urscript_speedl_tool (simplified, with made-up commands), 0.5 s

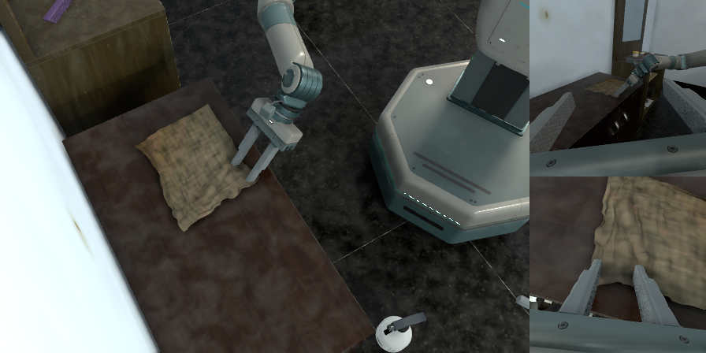R -33 1134 621, -48 78 -39, -62 0 78, 46. L 472 857 290, -85 7 52, 50 -21 84, 128. Camera 1664, 1 88 47, 100 -1 0

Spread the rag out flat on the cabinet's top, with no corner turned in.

right: speedl(in_tool([0.000, -0.027, 0.001, -0.01, 0.00, -0.01]), a=5)
right: rq_move(119)
left: speedl(in_tool([0.000, 0.000, 0.000, 0.00, 0.00, 0.00]), a=5)
left: rq_move(0)
